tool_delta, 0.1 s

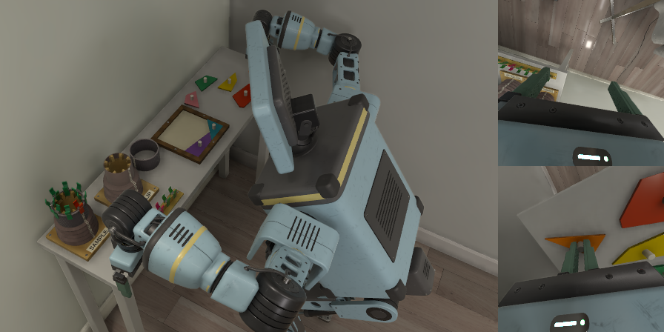R 95 1246 1516, 0 100 0, -60 0 -80, 11. L -185 985 519, 0 100 0, -37 0 -93, 110. Base. Camera 1267, 4 77 64, 100 -5 0

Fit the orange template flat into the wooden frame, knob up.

R500500497500500500489 B500500500
